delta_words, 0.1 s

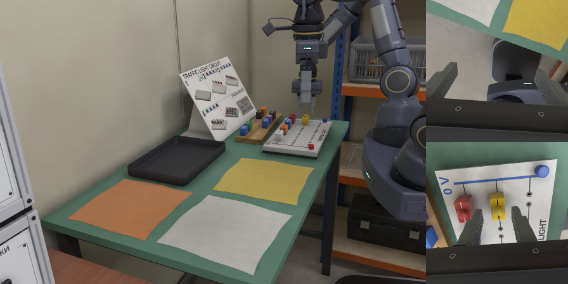R 353 462 1478, 0 100 0, 91 0 -41, 40. L 206 228 878, 0 100 0, 20 0 98, 110. Base. Camera 550, -2 37 93, 100 4 0

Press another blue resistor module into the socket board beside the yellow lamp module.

R left 19 up 25 tipaway 0 L right 0 tipaway 0 B500500500
